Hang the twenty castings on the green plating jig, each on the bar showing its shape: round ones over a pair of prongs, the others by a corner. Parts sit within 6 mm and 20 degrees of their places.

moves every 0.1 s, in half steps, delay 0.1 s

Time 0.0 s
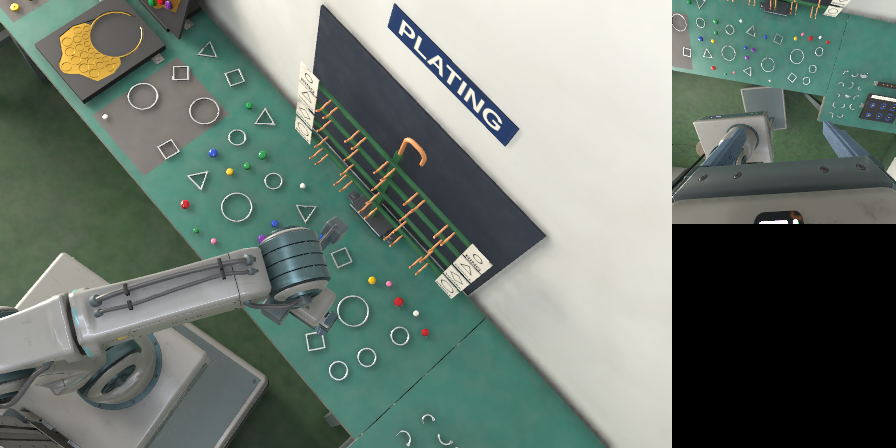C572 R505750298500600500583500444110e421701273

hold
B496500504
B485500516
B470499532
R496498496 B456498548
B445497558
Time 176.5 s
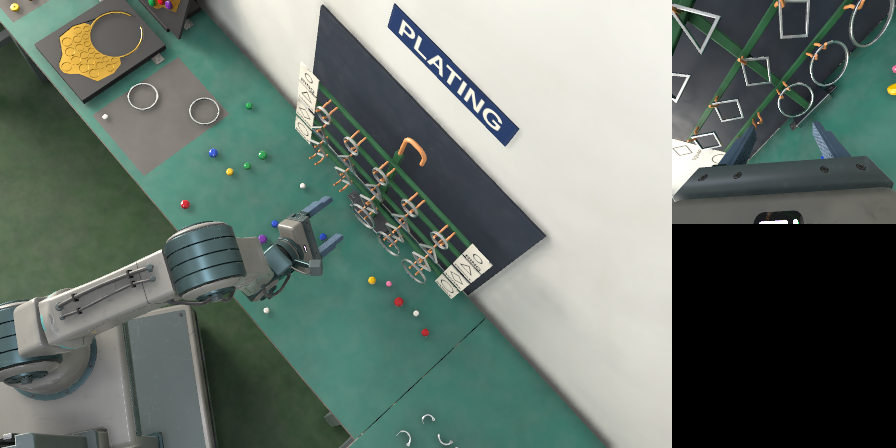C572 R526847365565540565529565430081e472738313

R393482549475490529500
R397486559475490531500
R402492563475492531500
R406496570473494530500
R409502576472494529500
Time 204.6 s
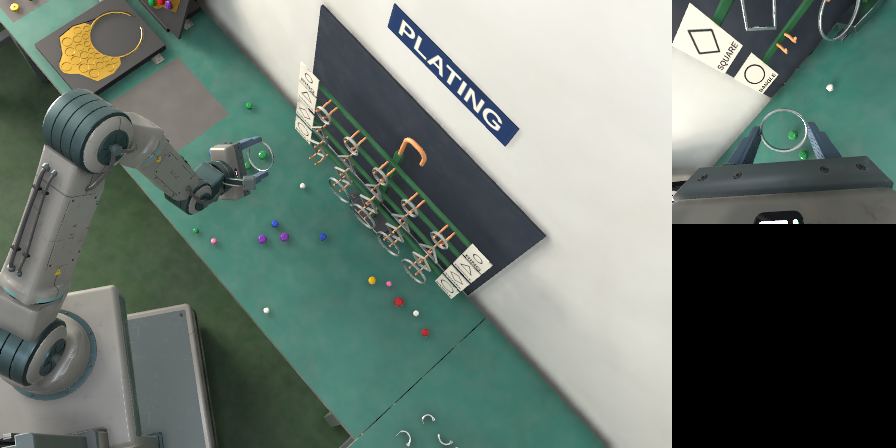C572 R497852396561553560523561424066e437739357

R568482460524506473500
R559484468521504476500
R545488483518504481500
R532492493514502486500
R518496501
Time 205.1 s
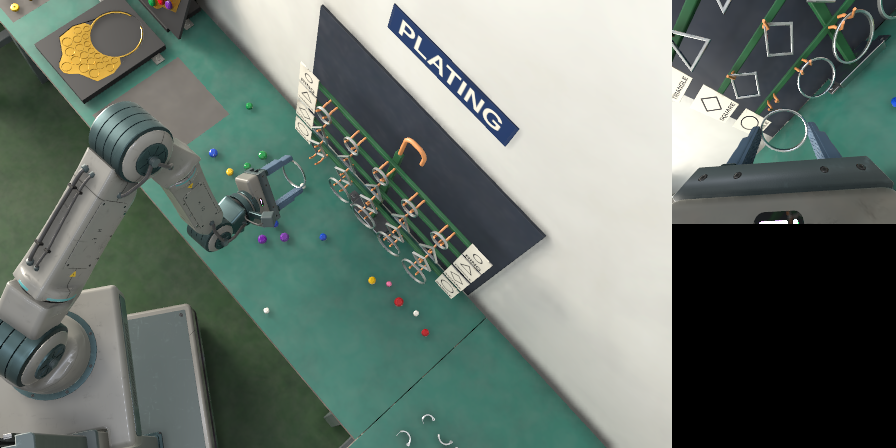C572 R512849388571527565533568435066e447749358

R509500503
hold
hold
hold
R510496513501502499500
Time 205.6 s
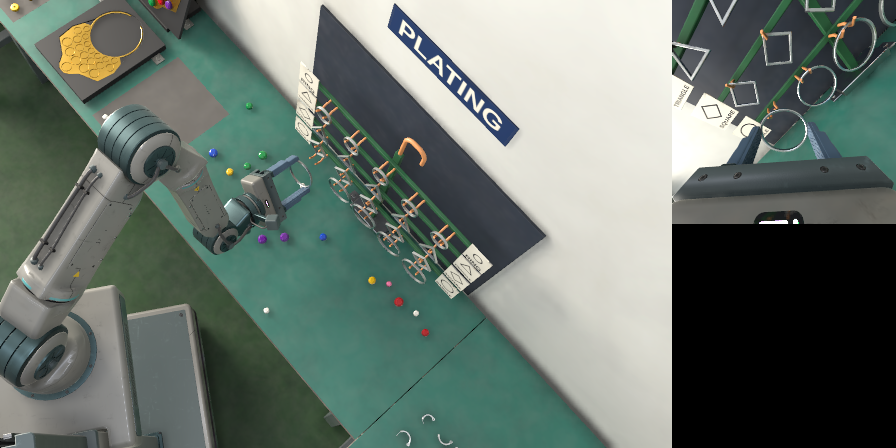C572 R514849388572525565535568436066e447750358

R521496524
R527500527
R526506522
R520514517
R511520511
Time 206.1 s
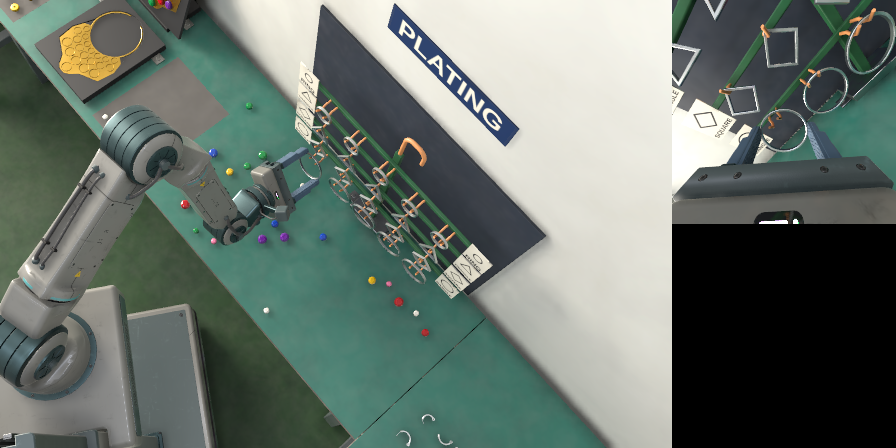C572 R520849394573524564535569436066e449752359

R504518504
R501512501
hold
hold
hold
R499500499500500500512
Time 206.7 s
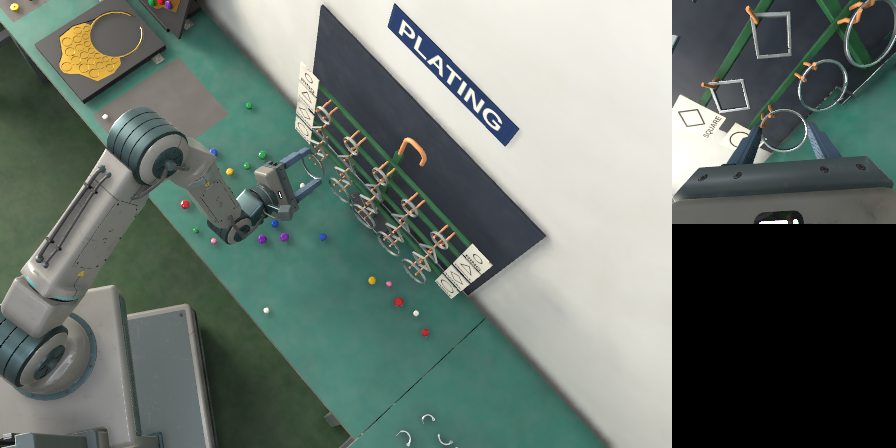C572 R520852394573524564534569436066e450755360

hold
hold
hold
R494498494
R484494485
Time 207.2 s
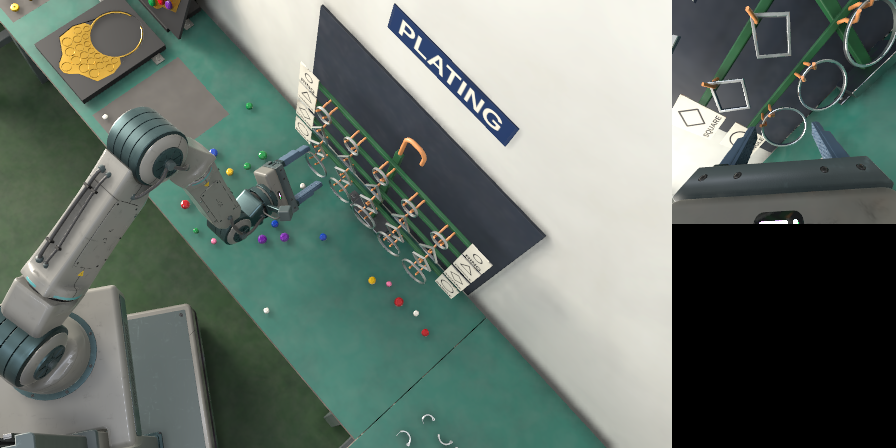C572 R520852394573524564534569436078e449755360

R476486476494498497500
R476476468483494492500
R480466463473492485532
R483460461467490482500
R484456459466488480500
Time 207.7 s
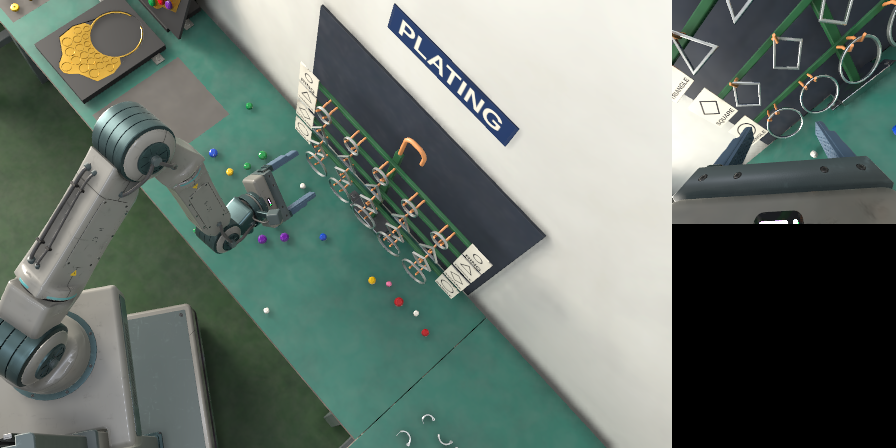C572 R514845385572528564544553428110e444746358

R487454456466488480500
R493456456467488479500
R494460460469488480500
R495464465469488480500
R497468469469486478500
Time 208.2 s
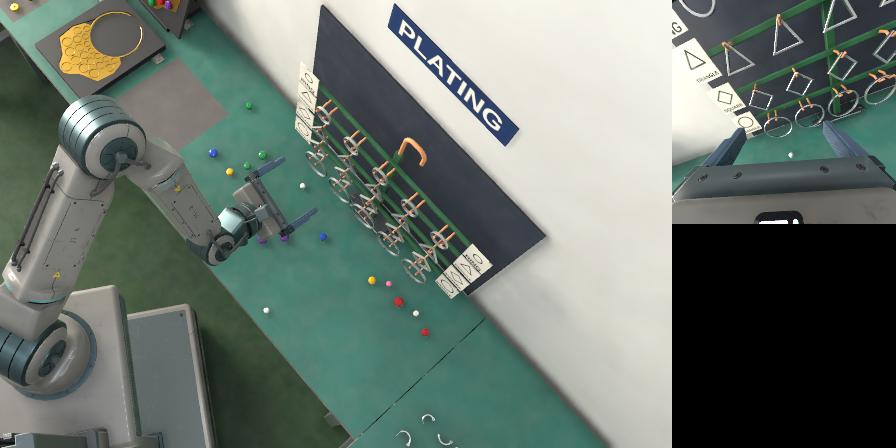C572 R512835375570535562559521422110e436735354

R498476476472486480500
R501486484477490483500
R500492492486494489500
R500498497493498496500
hold
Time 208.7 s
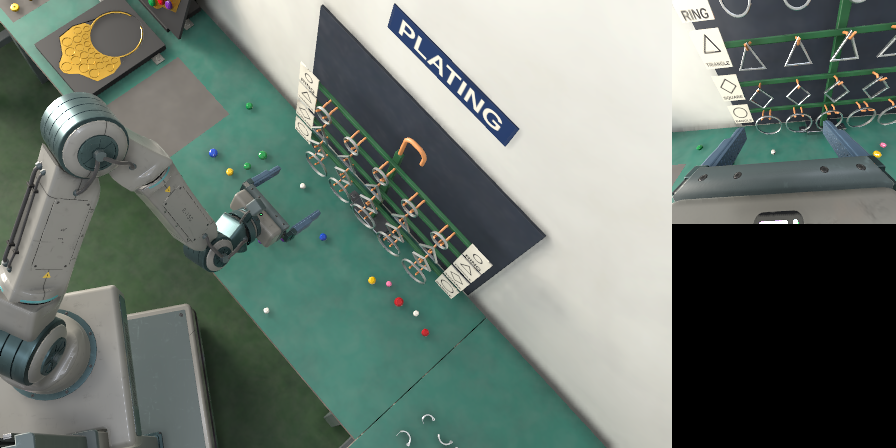C572 R511831371569537562566500425110e432732353

R500500500500500500500
R500500500
hold
hold
hold
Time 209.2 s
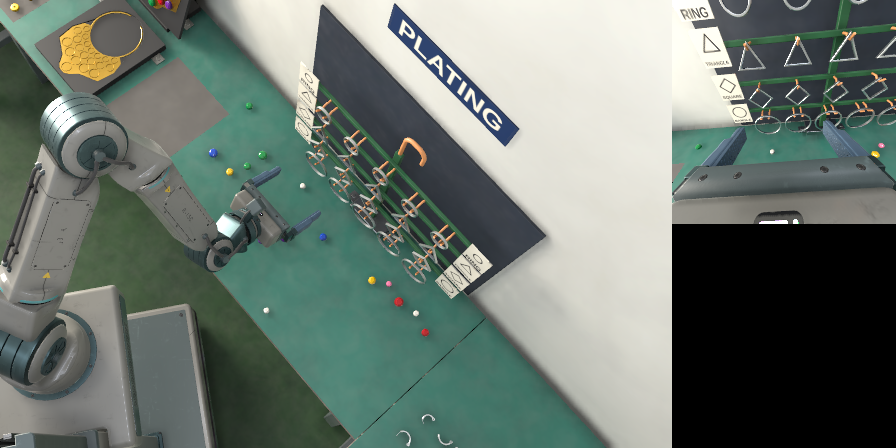C572 R511831371569537562566500425110e432732353

hold
hold
hold
hold
hold
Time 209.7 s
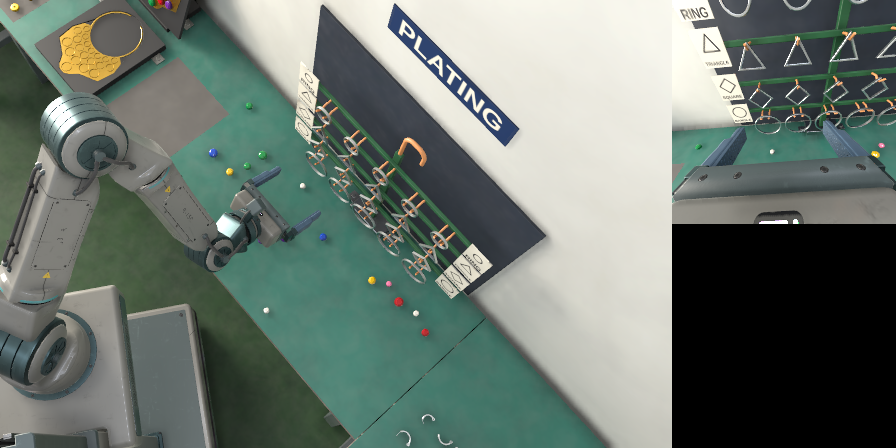C572 R511831371569537562566500425110e432732353

done
